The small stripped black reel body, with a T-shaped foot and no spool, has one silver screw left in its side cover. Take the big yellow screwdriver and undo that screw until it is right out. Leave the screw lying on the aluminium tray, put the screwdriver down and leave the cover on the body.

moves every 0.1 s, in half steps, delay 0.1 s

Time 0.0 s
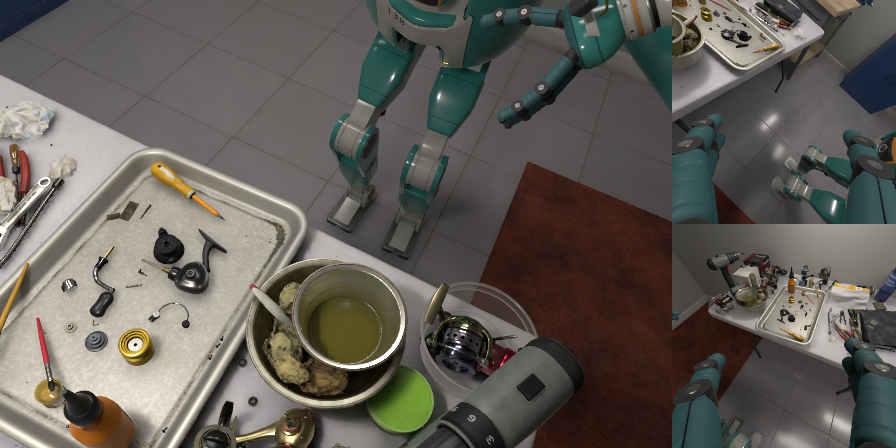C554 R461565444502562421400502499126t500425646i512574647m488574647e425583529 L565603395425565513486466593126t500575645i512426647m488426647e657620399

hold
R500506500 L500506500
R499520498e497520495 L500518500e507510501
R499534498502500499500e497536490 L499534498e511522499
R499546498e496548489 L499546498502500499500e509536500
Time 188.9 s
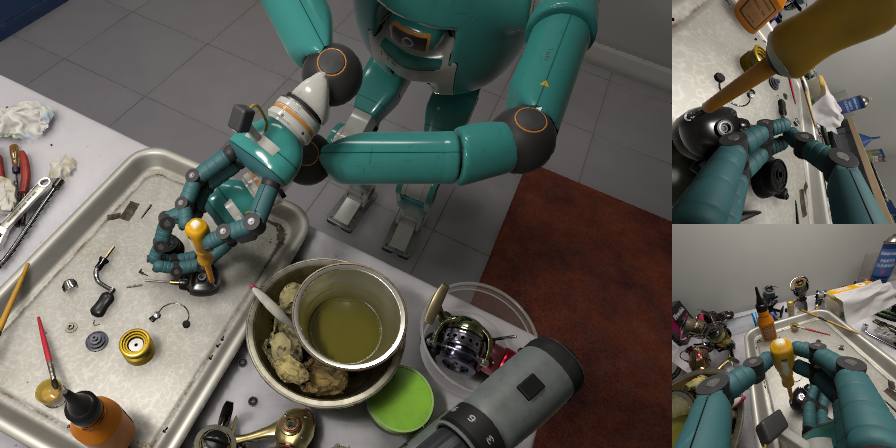C554 R472619333444541428423507564017t500482645i512515646m488516646e473573439 L455649340421536450446420526000t500507645i512499645m488498646e575620378

R496500502499460498500t500516494i500486495m500489497
R494502501500460500500t500517493i500485494m500488496
R496502500500460500500t500520491i500483493m500486494
R497502499502460499500t500516493i500486494m500489495
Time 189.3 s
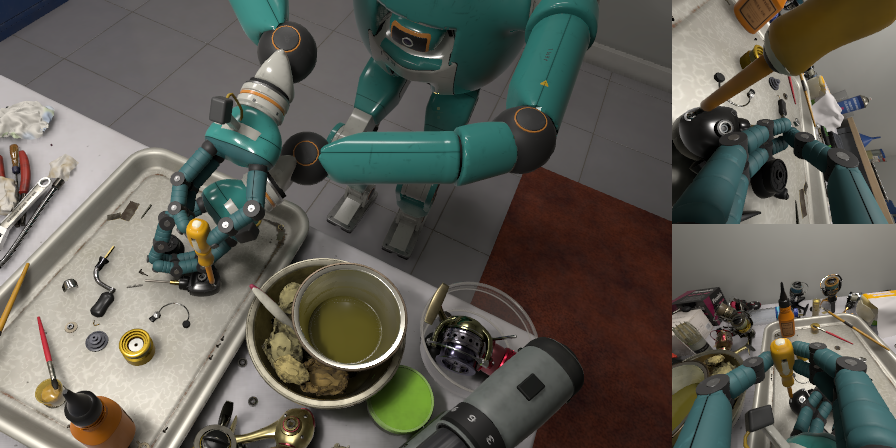C554 R472619333468542415408508539017t500482645i512515646m488516646e461572447 L455649340421536450446420526000t500507645i512499645m488498646e575620378

R495500498502462499500t500517493i500485494m500488495e453518530
R495502498500462500500t500516494i500486495m500489496
R495502498499462498500t500517493m500488496
R497502499499460498500t500516494m500489496e502476512
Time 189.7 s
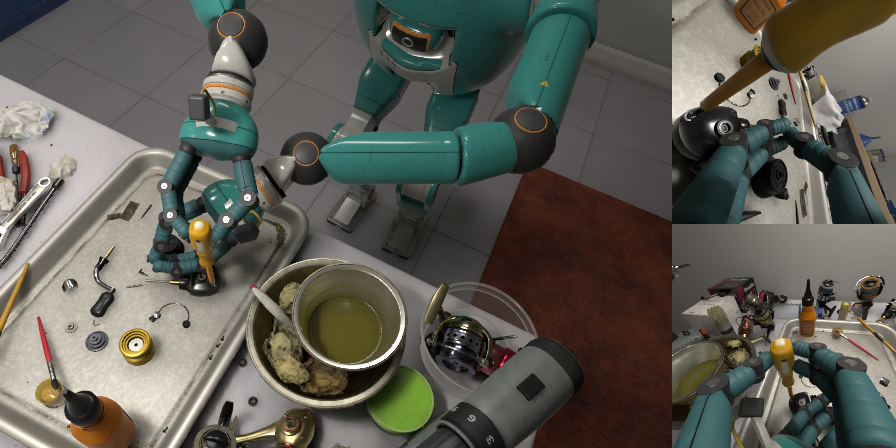C554 R472619333494542409401507510017t500482645i512515646m488516646e451575453 L455649340421536450446420526000t500507645i512499645m488498646e575620378

R497504499502460499500
R497502499500462500500
R496498497499462498500t500519492i500485494m500487495e538478482
R496498497500462500500t500518492e522502479
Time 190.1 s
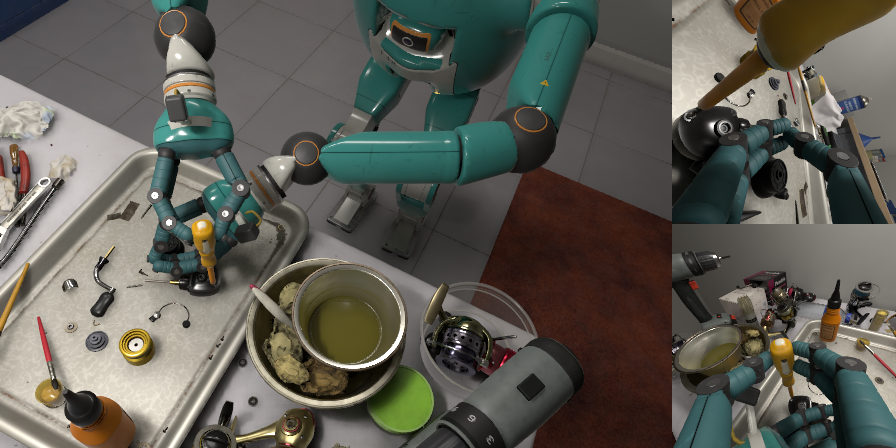C554 R472619333520541411402507481017t500482645i512515646m488516646e455568454 L455649340421536450446420526000t500507645i512499645m488498646e575620378

R501500497502460499500t500516494i500486495m500488496e504528477
R499504498502460499500e492546477
R499502498500462500500
R499502498500462500500
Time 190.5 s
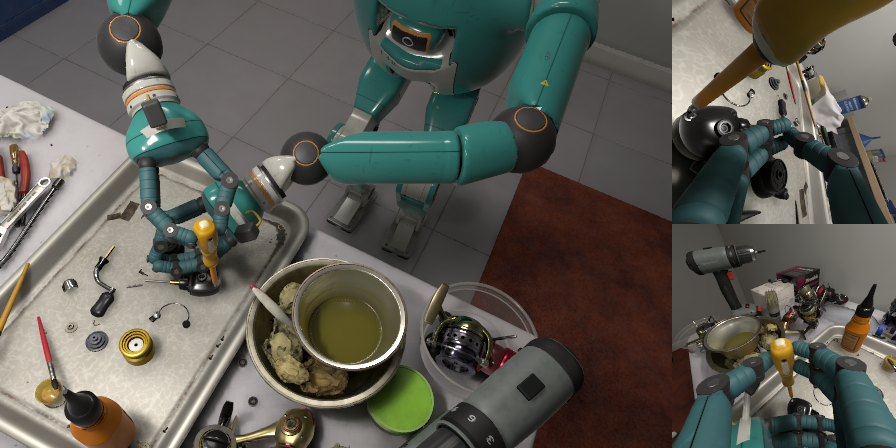C554 R472619333546542421412508453017t500482645i512515646m488516646e457572449 L455649340421536450446420526000t500507645i512499645m488498646e575620378

R501502497502470499500
R501502497502486499500
hold
R500500500
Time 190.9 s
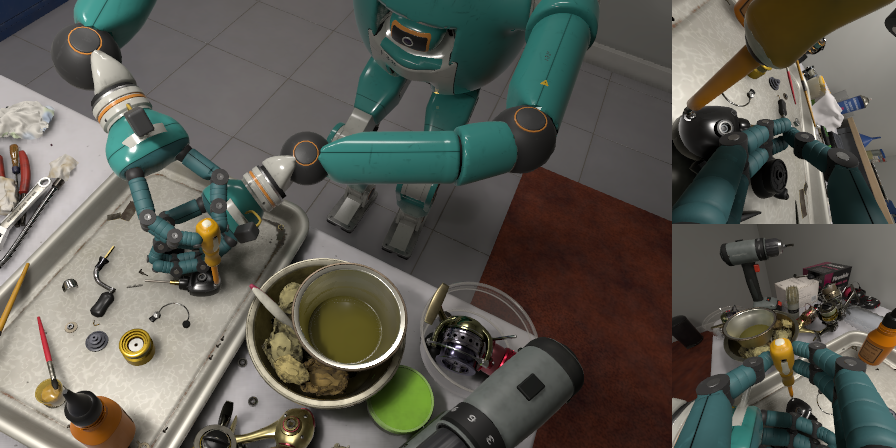C554 R473619333560542433423508436017t500482645i512515646m488516646e459582443 L455649340421536450446420526000t500507645i512499645m488498646e575620378

hold
R500496500
R500490500
R499488498501502502500
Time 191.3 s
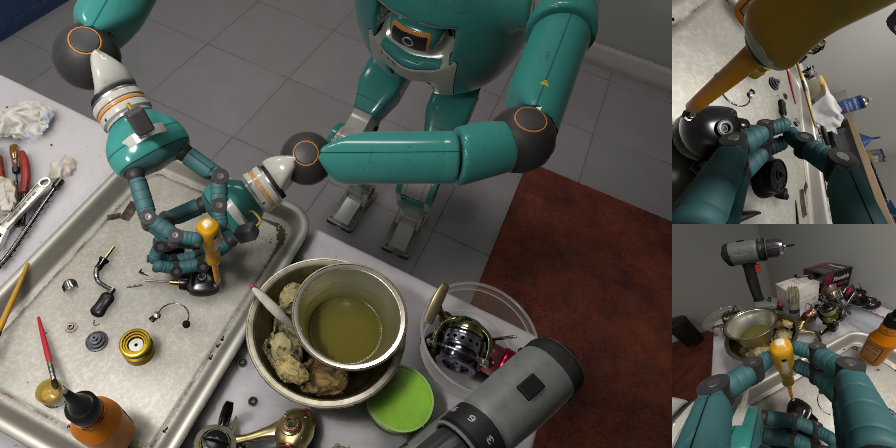C554 R473619333561542433423508436017t500482645i512515646m488516646e459582443 L455649340421536450446420526000t500507645i512499645m488498646e575620378

R499492498505504504500
R501496497506514503500
R499500498504528503500e488454532
R498500501501534502500t500518492i500485494m500488495 Li500498500
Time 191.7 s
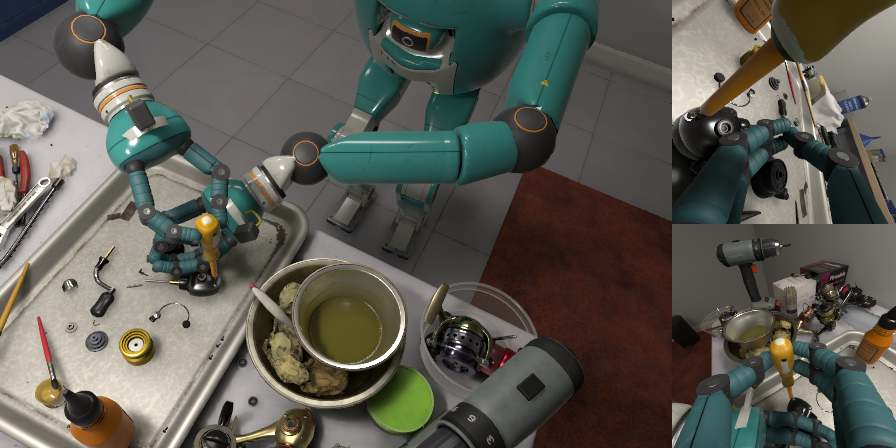C554 R473617333556545431420508440017t500482645i512515646m488516646e460578444 L455649340421536450446420526000t500507645i512499645m488498646e575620378

R499500503500536500500
R501500502500538500500t500516493i500486494
R501502502501538502500m500489496 Li500498501
R500500500501536502500
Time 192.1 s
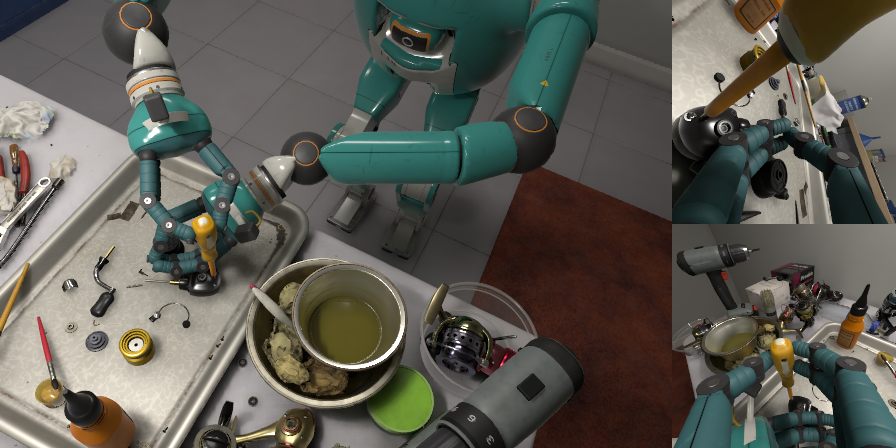C554 R472617333535545418407508464017t500482645i512515646m488516646e458568451 L455649340421536450446420526000t500507645i512499645m488498646e575620378

R502500499500536500500
R502502499500536500500
R502502499500536500500
R502500499500538500500e518490495
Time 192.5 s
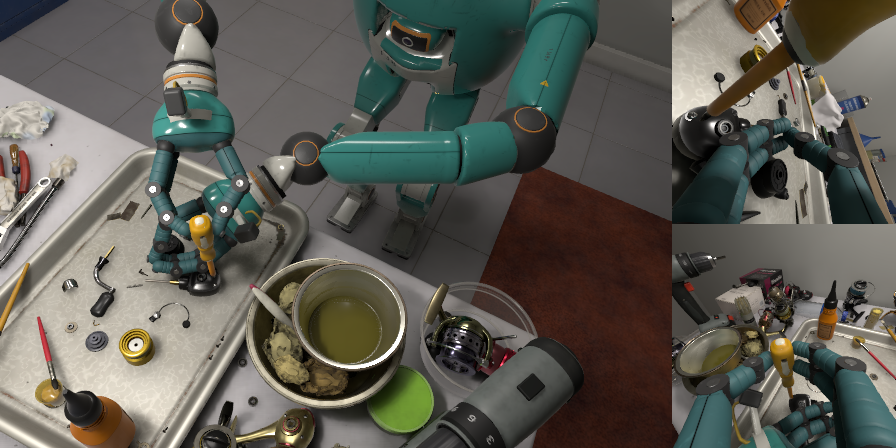C554 R472617333512545412401508491017t500482645i512515646m488516646e461562453 L455649340421536450446420526000t500507645i512499645m488498646e575620378

R502500499501538502500e511500492
R502502499501536502500
R504504498500536500500e514510483
R503500496500536500500e519514476
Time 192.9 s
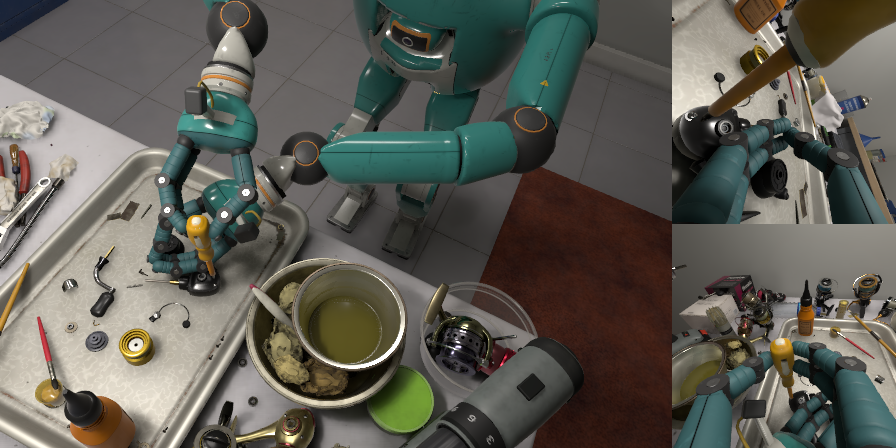C554 R472617333487546412402508519017t500482645i512515646m488516646e465561451 L455649340421536450446420526000t500507645i512499645m488498646e575620378

R501500497500538500500e524516473
R504500498500538500500e526522468
R504502498500536500500e523528467
R504502498501536502500e523534467
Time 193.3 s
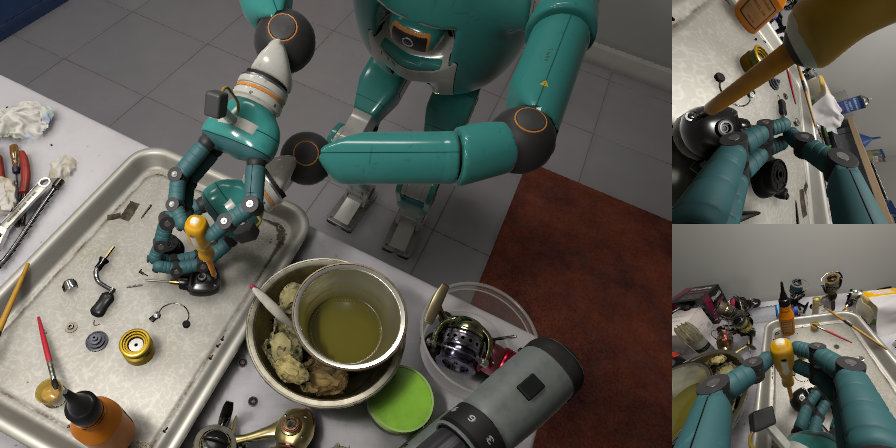C554 R472617333463546419411508545017t500482645i512515646m488516646e469565446 L455649340421536450446420526000t500507645i512499645m488498646e575620378

R504500498499536503500e527540462
R503500496498538501500
R503502496500538500500
R504500495500536500500
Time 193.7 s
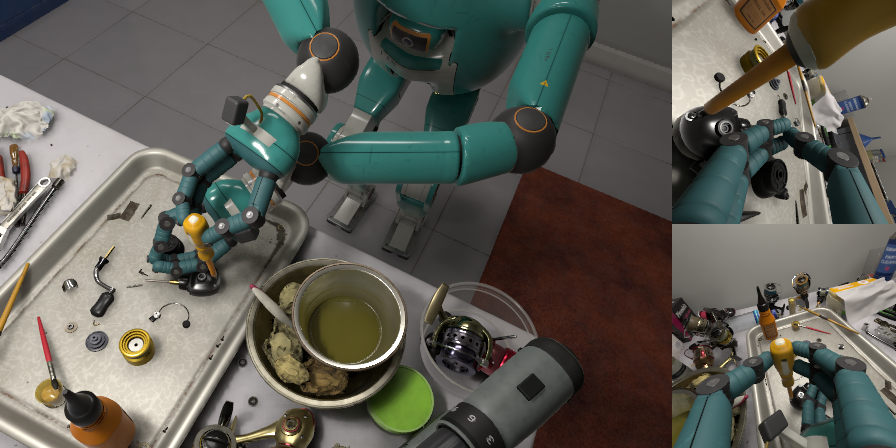C554 R472617333442546433427508568017t500482645i512515646m488516646e476572438 L455649340422536450446420526000t500507645i512499645m488498646e575620378

R504500495500536500500
R503502496501532502500
R504504498499522503500
R502506499498512501500
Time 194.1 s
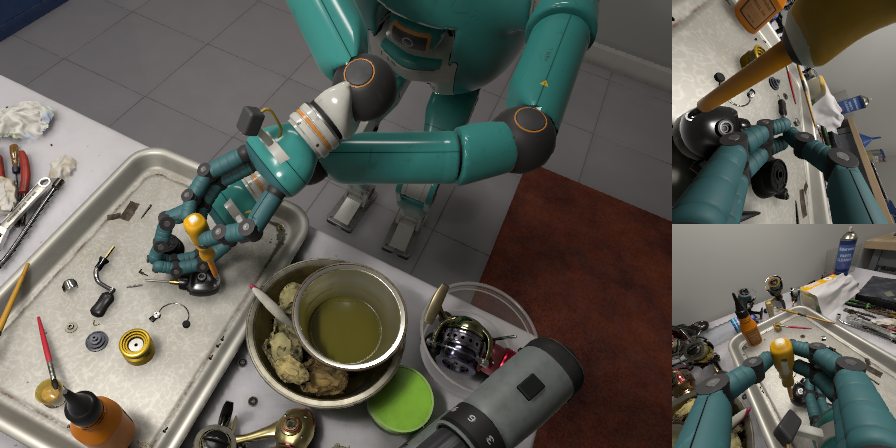C554 R473617333426546451448507585017t500482645i512515646m488516646e490580431 L455649340421536450446420526000t500507645i512499645m488498646e575620378

hold
R499502498500502500500
hold
hold
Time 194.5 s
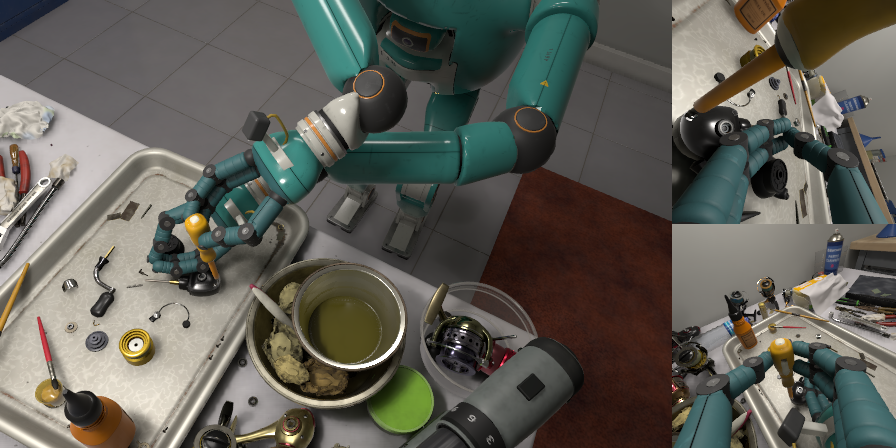C554 R473617333423546455453508588017t500482645i512515646m488516646e494582430 L455649340421536450446420526000t500507645i512499645m488498646e575620378

R500500500497498504500
R500500500497498506500
hold
R501502497
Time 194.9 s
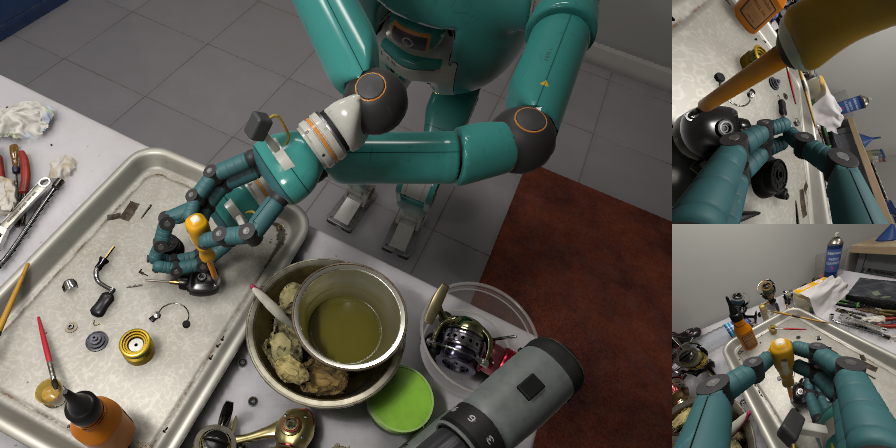C554 R473617333423543454452508587017t500482645i512515646m488516646e493582430 L455649340421536450446420526000t500507645i512499645m488498646e575620378

R501504497
R500506500 Li500499500
R500506500
R499506498
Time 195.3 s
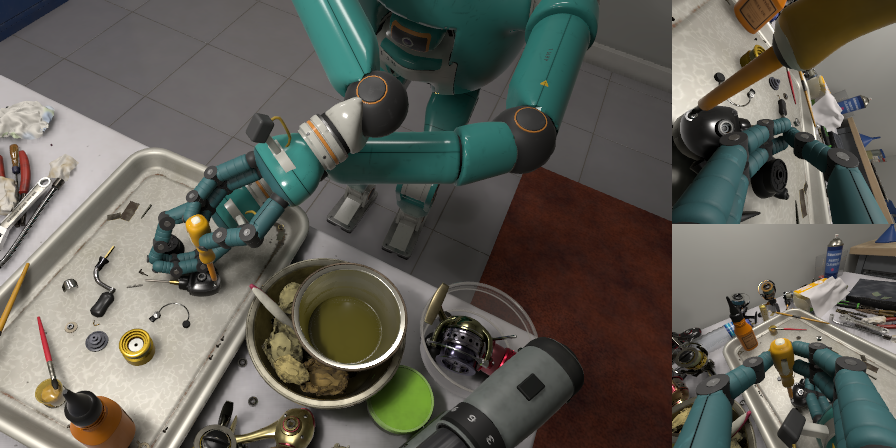C554 R473618333422543454452508587017t500482645i512515646m488516646e493582430 L455649340421536450446420526000t500507645i512499645m488498646e575620378

R499508498
Rt500518493m500488496
Rt500520491i500484493m500486494
Rt500522490i500482492m500484494
Rt500523489i500481491m500483493
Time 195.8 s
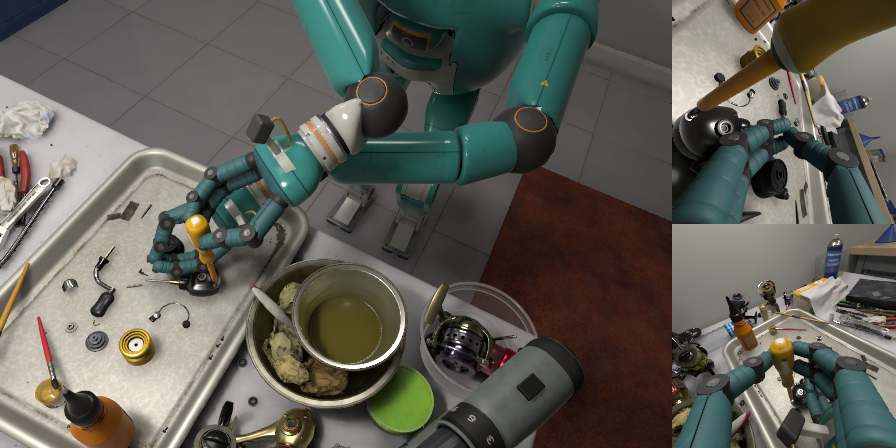C554 R473618333422542454452508587017t500482645i512515646m488516646e493583429 L455649340421536450446420526000t500507645i512499645m488498646e575620378

hold
R499508498502498499500
R497508499502484499500
R496508500500470500500
R493508504502462499500
R495508503502460499500
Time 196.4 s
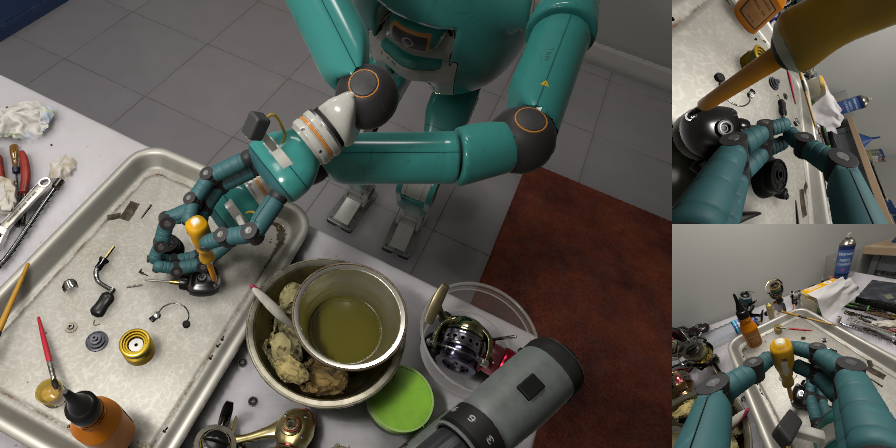C554 R473618333428542445443508581017t500482645i512515646m488516646e487578432 L455649340421536450446420526000t500507645i512499645m488498646e575620378

R494508501502460499500
R494508501502460499500
R495508503502460499500
R496508502502460499500
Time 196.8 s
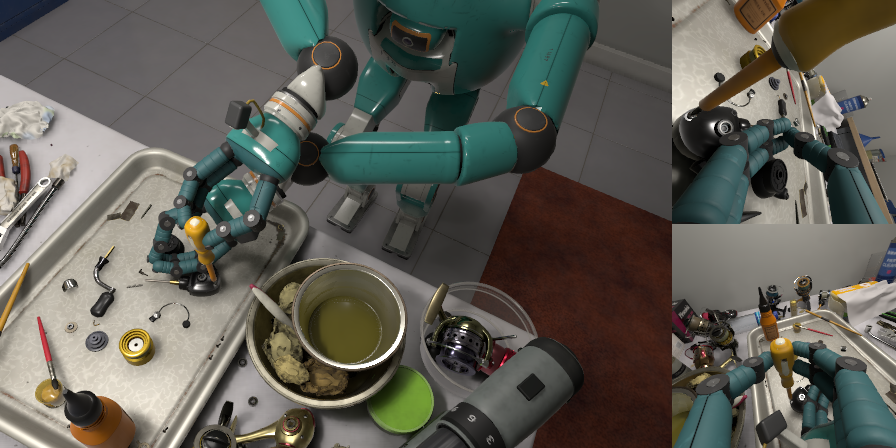C554 R472618333447542426421508561017t500482645i512515646m488516646e472572440 L455649340421536450446420526000t500507645i512499645m488499646e575620378

R496508500502460499500
R494508501502460499500
R494508501502460499500
R496508500502460499500e445522533
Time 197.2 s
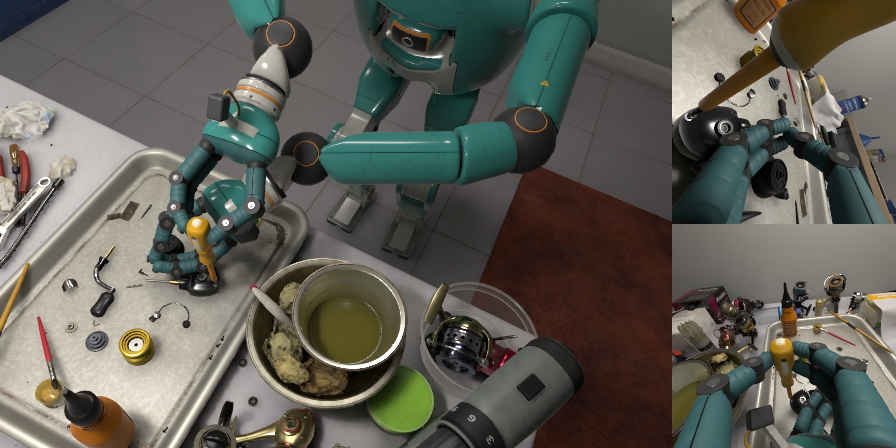C554 R472618333470542414407508536017t500482645i512515646m488516646e460571448 L455649340421536450446420526000t500507645i512499645m488499646e575620378

R495508498503460501500e452524529 Lt500498499
R495510498501458502500e468510525
R495510498500458500500e491488516
R496512500502460499500e521462505
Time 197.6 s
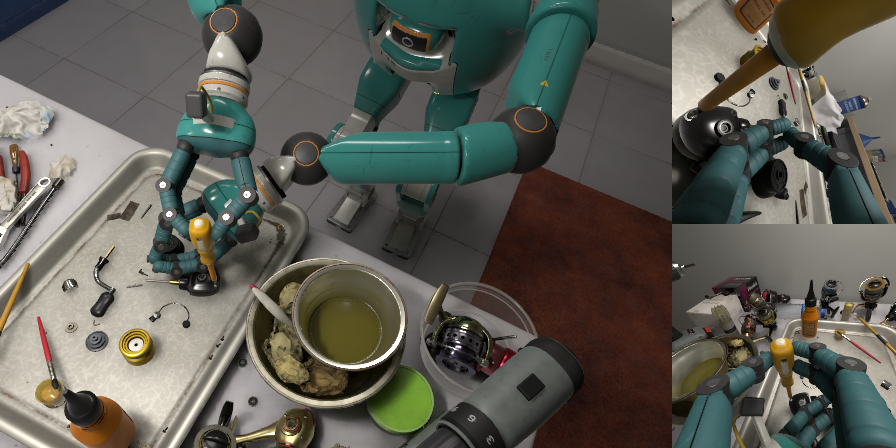C554 R472618333497542410400507507017t500482645i512515646m488516646e451574454 L455649340421536450446420526000t500507645i512499645m488499646e575620378

R495510498502464499500
R495508498500468500500
R495506498500468500500e532490480
R495506498503464501500e510516481
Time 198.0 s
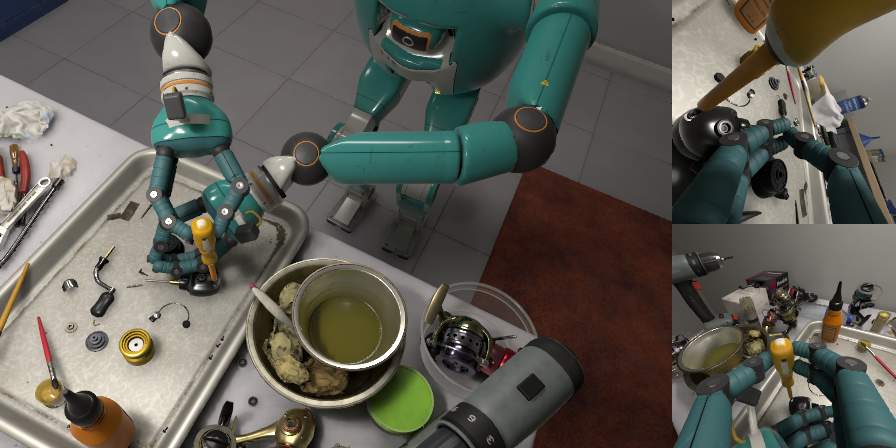C554 R472618333521542412402508480017t500482645i512515645m488516646e458565453 L455649340421536450447420526000t500507645i512499645m488499646e575620378

R496506497503460501500
R499506498500460500500e488548475
R501506497500460500500e487560473
R496506497502460499500e495574466
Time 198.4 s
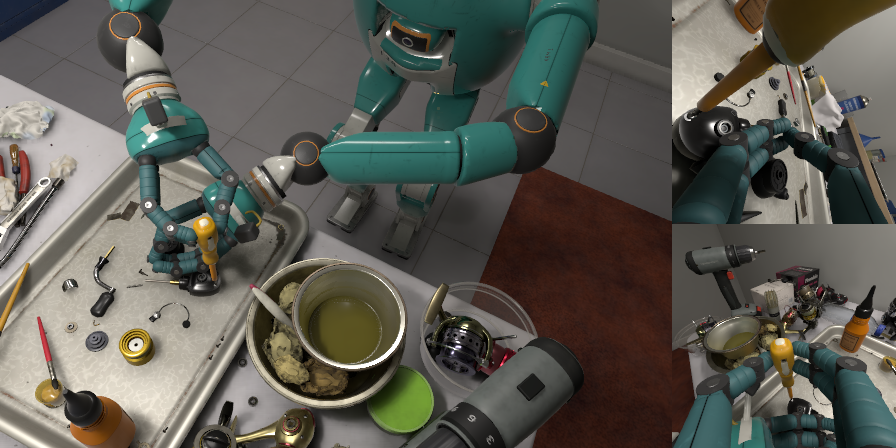C554 R473618333545542421412507453017t500482645i512515645m488516646e459571449 L455649340421536450446420526000t500507645i512499645m488499646e575620378

R499508498503470501500 Lt500497499
R498508501500486500500
hold
hold
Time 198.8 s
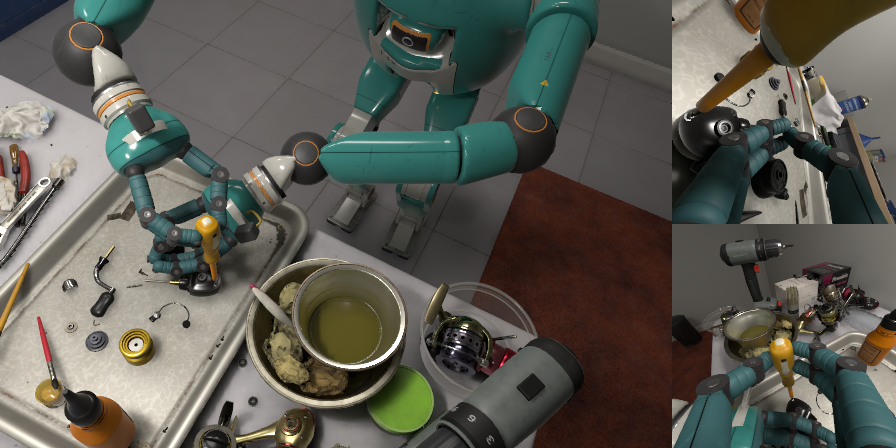C554 R473618333560543432423507436017t500482645i512515645m488516646e459582443 L455649340421536450446420526000t500507645i512499645m488499646e575620378

hold
R499500498
R499496498503502501500
R501494497500514500500
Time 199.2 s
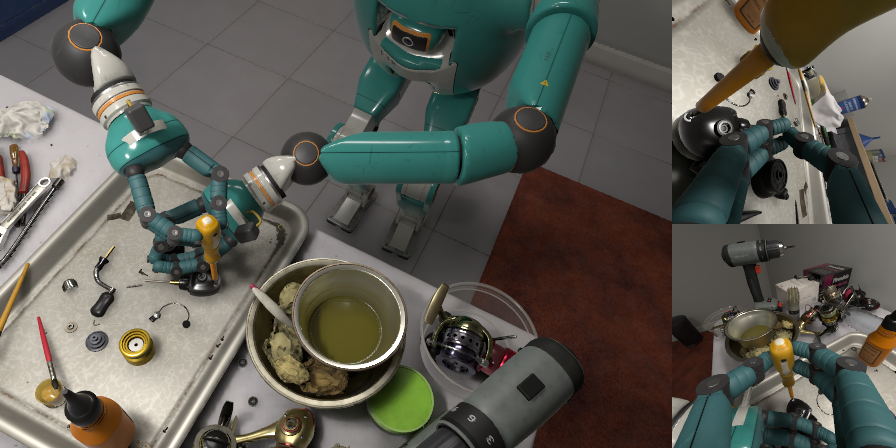C554 R472618333560542432423507436017t500482645i512515645m488516646e459582443 L455649340421536450446420526000t500507645i512499645m488498646e575620378

R502494499500530500500t500518492i500486494m500488495
R501496502500536500500t500517493i500486495m500488496
R501498502500538500500t500520492i500484494m500486495
R500502500500538500500t500516493i500487495m500489496
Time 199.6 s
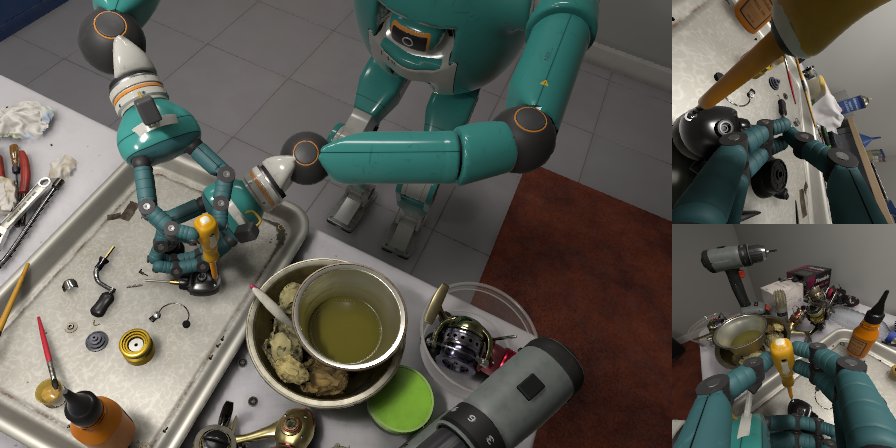C554 R473617333547543423413507451017t500482645i512515646m488516646e457573449 L455649340421536450446420526000t500507645i512499645m488498646e575620378

R500500500500538500500t500517493i500485494m500488495
R500502500501538502500t500516494i500486495m500488496 L501510497
R503500501501536502500
R503500501500536500500
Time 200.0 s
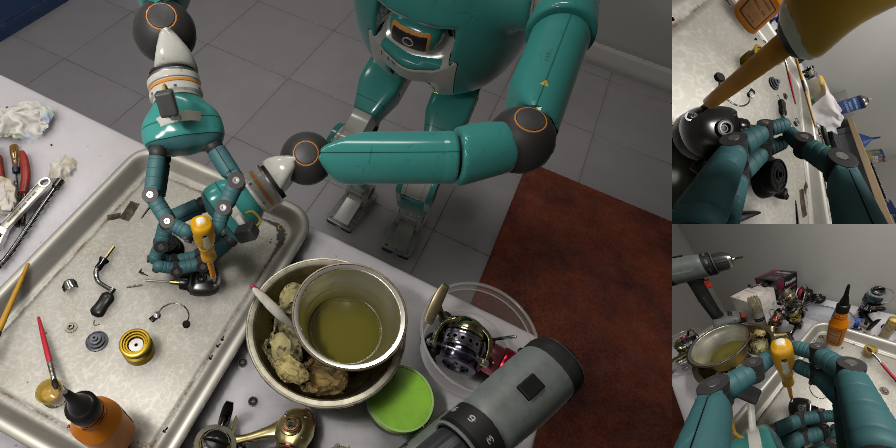C554 R472617333523543412403507478017t500482645i512515646m488516646e457566454 L455649340421536450446420526000t500507645i512499645m488498646e575620378

R502500499500538500500e495508498
R501504497500538500500e493518492
R502502499500538500500e495524487 Lt500498499
R502500499500538500500e500528479
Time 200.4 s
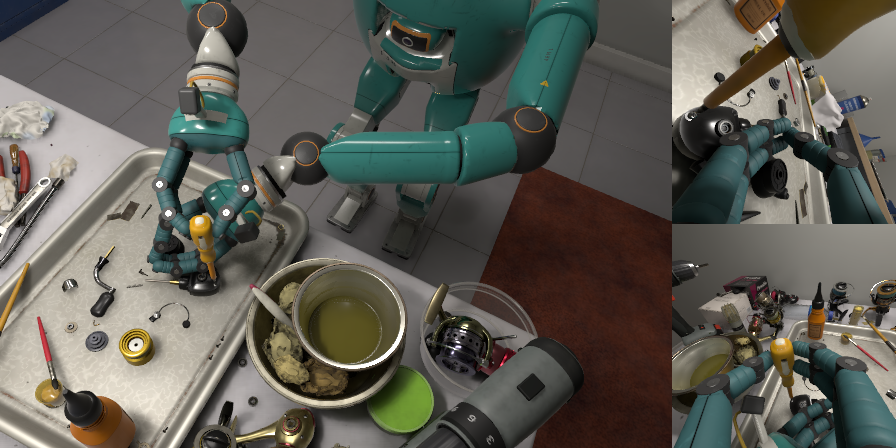C554 R472617333498543410400508506017t500482645i512515646m488516646e456567454 L455649340421536450446420526000t500507645i512499645m488498646e575620378

R502502499501538502500e507528476
R503502496501538502500
R503502496500538500500
R505500497500538500500t500518492i500485494m500488495
